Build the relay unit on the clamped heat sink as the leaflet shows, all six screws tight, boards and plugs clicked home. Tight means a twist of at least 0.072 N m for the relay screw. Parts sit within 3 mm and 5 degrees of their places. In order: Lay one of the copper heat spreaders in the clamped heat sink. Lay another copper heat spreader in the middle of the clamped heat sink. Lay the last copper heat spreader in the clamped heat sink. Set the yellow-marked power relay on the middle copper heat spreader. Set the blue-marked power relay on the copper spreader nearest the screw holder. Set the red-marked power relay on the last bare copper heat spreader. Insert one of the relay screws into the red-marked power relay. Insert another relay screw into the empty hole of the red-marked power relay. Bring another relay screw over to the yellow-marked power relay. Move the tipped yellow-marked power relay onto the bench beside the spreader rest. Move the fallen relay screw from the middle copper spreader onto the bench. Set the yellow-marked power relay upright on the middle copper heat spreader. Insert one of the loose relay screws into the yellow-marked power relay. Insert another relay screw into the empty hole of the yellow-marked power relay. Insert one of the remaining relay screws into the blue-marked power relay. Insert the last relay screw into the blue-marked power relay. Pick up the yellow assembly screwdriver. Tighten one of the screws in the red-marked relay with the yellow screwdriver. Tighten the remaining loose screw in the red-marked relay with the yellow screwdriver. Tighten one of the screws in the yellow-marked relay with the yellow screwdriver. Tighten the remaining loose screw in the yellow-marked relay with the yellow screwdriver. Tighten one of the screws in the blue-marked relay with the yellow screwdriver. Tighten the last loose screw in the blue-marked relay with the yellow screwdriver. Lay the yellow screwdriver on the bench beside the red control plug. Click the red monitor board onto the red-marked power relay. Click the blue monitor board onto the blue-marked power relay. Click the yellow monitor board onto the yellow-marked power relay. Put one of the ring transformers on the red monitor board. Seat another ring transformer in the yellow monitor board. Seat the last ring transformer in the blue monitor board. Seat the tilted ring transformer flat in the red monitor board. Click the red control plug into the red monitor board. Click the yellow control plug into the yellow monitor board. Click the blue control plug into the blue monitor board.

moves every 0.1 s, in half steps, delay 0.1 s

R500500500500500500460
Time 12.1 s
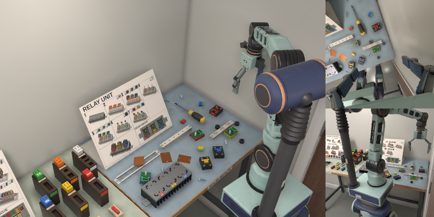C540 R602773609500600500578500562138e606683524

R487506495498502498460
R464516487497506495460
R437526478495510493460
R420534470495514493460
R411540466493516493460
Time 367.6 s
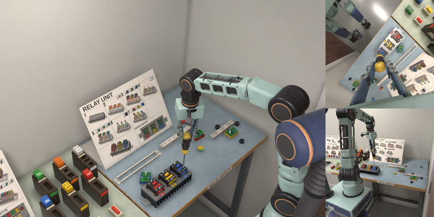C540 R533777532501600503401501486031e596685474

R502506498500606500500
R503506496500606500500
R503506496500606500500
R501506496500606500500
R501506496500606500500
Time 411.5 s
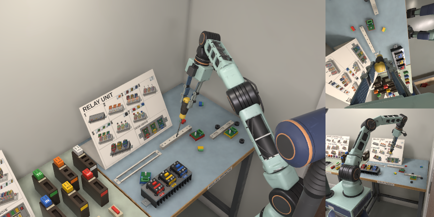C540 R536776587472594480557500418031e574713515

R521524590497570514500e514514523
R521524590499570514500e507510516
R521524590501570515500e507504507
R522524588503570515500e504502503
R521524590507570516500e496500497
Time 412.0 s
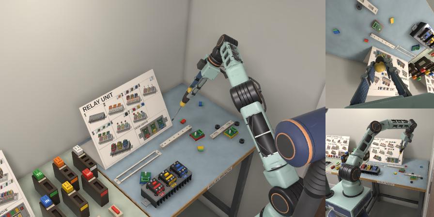C540 R542783611453588502494499400031e579717522

R523526590509570514500e489502496
R524538588510568512500e480508496
R519552579510562512500e476516499
R513570558509546508500
R508574530506526503500
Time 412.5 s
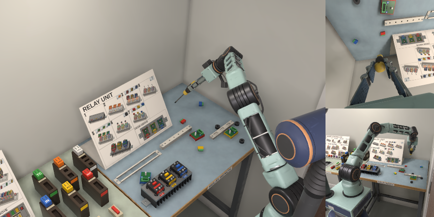C540 R548793635454580537437499423031e576720523

R507566507
R508552491
R516540481500500498500
R521544474
R521548476495500495500
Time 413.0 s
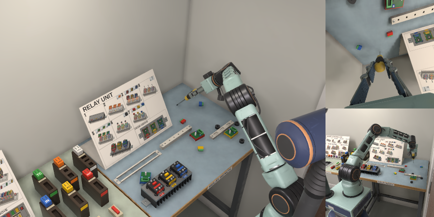C540 R551807637456578545428500431031e574722524

R521546476493500495500
R521546478e491510502
R518548479495500493500
R516552481
R514552482
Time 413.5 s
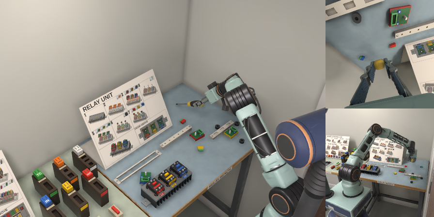C540 R556819632458579544428500431031e575722524

R513552486495498495500
R511552488
R506546489495500495500
R504540491
R503536494495500495500
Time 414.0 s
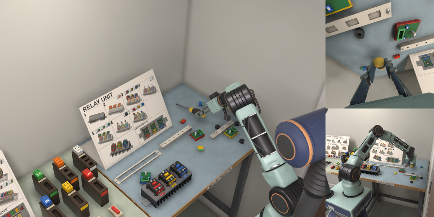C540 R560831628459580544428500431031e575725527

R503534494
R501522496
hold
hold
R498504498495498495521
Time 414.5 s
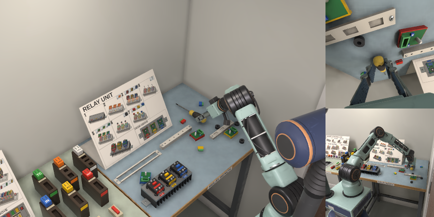C540 R560836628459580543427500431031e575728529

hold
hold
hold
hold
hold
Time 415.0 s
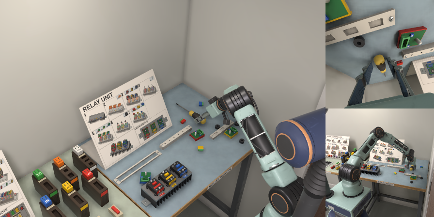C540 R560837627461582542428500431052e575728529

hold
hold
R500476500
R498452498500496500500
R496444489495482495500e500482488
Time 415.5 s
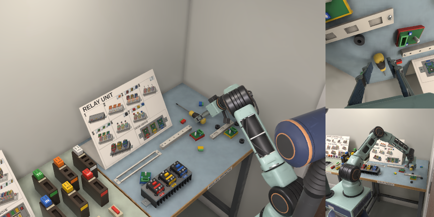C540 R560833628461582541428500430052e575728528

R492456478490464488500e500496498
R490474468487448483500e502510509
R489488461486440479500
R490496457487436475500
R490498459491434474500
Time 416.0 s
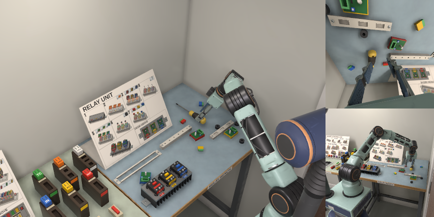C540 R558825620461591516463501407052e575727528

R492498460495434473500
R489498461497436473500
R487498461501436474500
R489500461505436474500
R489500461507436475500
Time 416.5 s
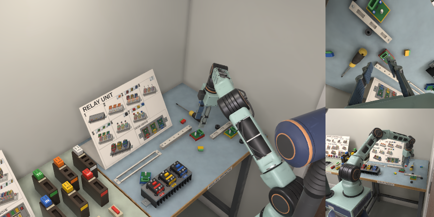C540 R555824609483598497524501403052e571731528

R491504464509442475500e455490459
R493516474507456483500e462496466
R495526485506474489500
R501520496503490494500
hold
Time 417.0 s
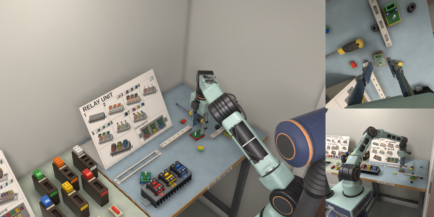C540 R554828602500600500560500420052e561729519

hold
R500500500
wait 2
R498522500500500502500
R498544502
R498548502
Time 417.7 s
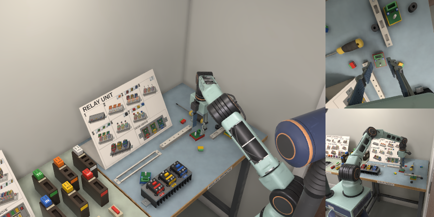C540 R553830602500600500561500421052e561730520

R498536500
R500518500
hold
hold
hold
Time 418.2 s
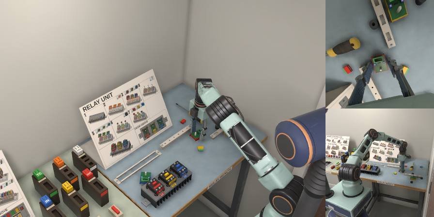C540 R553838602500600500561500420052e560734522

R500500498500500500482
hold
hold
hold
hold
hold
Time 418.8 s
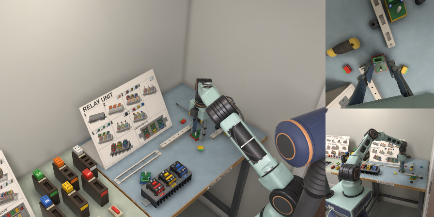C540 R553838602500600500561500420044e560734521

hold
hold
R498474498500496500500
R495450493500488500500
R486444477500466500500
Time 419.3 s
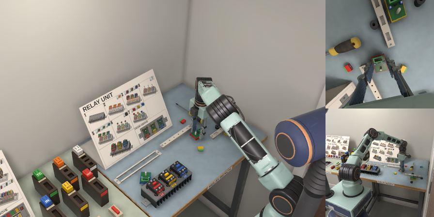C540 R553834601500600500562500422044e560733521

R479454463500444500500
R474468456498432500500
R476478455498428500500
R474486454498428500500
R474486454500428500500e502470468
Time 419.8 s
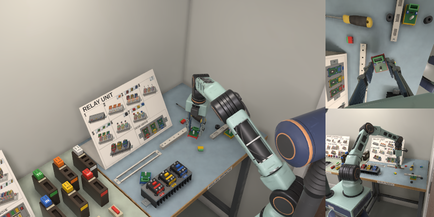C540 R547825591499600500594501467044e562721513

R474486454500430500500e502472470
R475486452498430498500
R474486454498430498500
R474488454498430500500
R474486454498428500500
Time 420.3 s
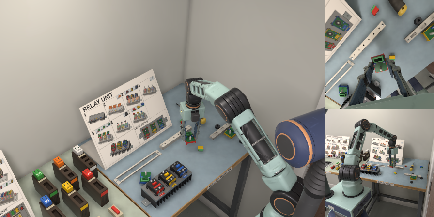C540 R540821578500600500595500533044e564712505

R474486454500430500500
R474486454500430500500
R474486454498430500500
R476486455498430500500
R474486454498428500500
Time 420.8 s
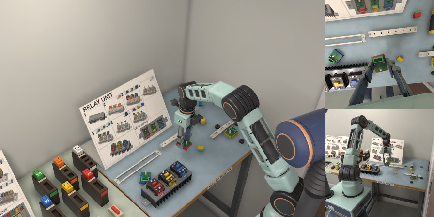C540 R534817566501600500554500584044e568705499

R476488455498430500500
R474488454498430500500
R474486454500432502500
R474486454500428502500e510484480
R474486454498428500500
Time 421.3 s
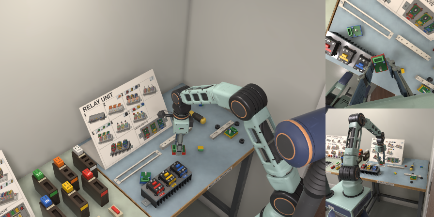C540 R527814553500600500490500599044e573700494

R474486454498430500500
R474486454500430500500
R476488455500430500500
R472486454498428500500
R474486454498430500500
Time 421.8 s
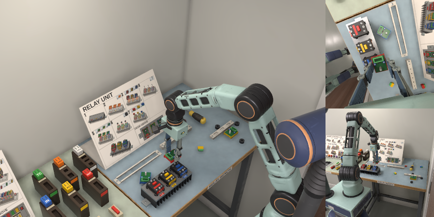C540 R520810541501600500430500571044e575696490

R474486456500432502500
R474486454500430502500
R476488455498430500500
R476488455498430500500
R474486454500430500500
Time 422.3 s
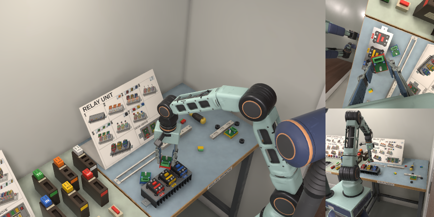C540 R513807528501600500401501513044e578694488

R475486452500428502500
R475488452500428502500
R474494456498430500500e496500491
R475516459498434500500
R479540461500442500500
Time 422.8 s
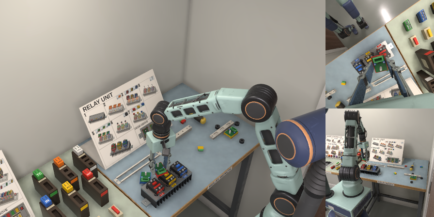C540 R506804516500600500414500448044e578693486

R488550475500464500500
R494546489500484500500
R498530498
R500510500500500502500
hold
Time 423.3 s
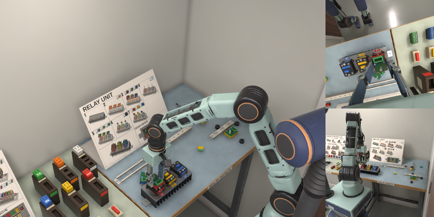C540 R504815511500600500429500430044e574697488

hold
hold
R500508502
R499516504
R500520502
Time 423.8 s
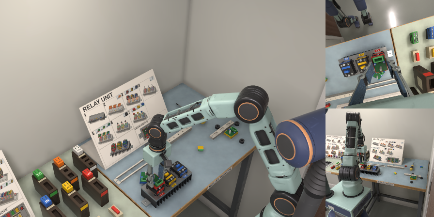C540 R504815511500600500429500430044e574697488

R500518500
R500518500
R500518500
R500526500
R500532500
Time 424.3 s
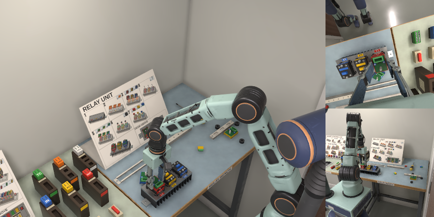C540 R504818511499600500429500430044e572698489

R500532500
R502532500
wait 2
R502522500500500500500
R500514500
R500504500
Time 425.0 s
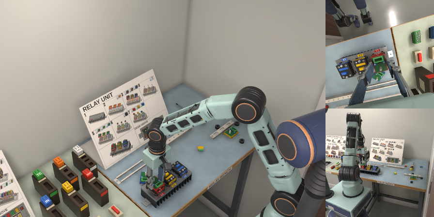C540 R504818511500600500429500430044e572698489

R500496502
hold
R500494502502500500500
hold
hold
R500496502502500500510
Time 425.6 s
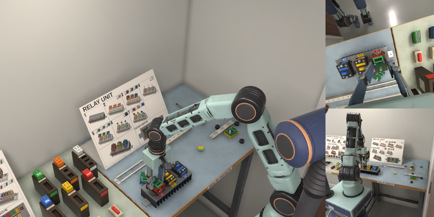C540 R504818511500600501429500430044e572698489

R500496502500500500508
hold
hold
hold
hold
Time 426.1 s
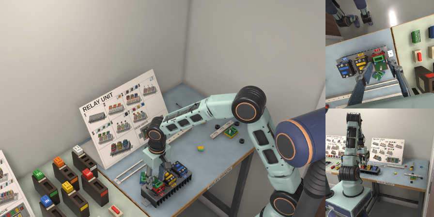C540 R504818512500600500429500430052e572698489

hold
R500474500
R500450500500504500500
R499448504502524500500
R497464507500546498500
R493478513500562500500
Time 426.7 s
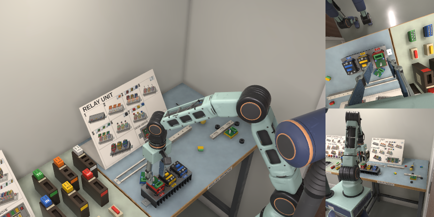C540 R504810512500600501424500435052e575695487

R493494515500570500500
R493500515500572500500
R493502515500574500500
R495502513500574500500
R495500515500572500500e482506488
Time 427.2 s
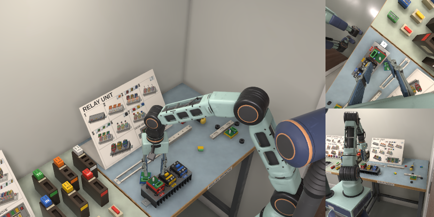C540 R502807516500600501400500494052e573696485

R493502515500572500500
R493502513500574500500
R493502513500572500500
R493500515500572500500
R493502515500574500500
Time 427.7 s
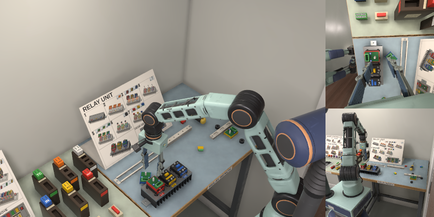C540 R500808520501600500419501559052e569698483

R493502515502574500500
R493502513502574500500
R493500515500574500500
R493500515500574500500
R495502515500574500500
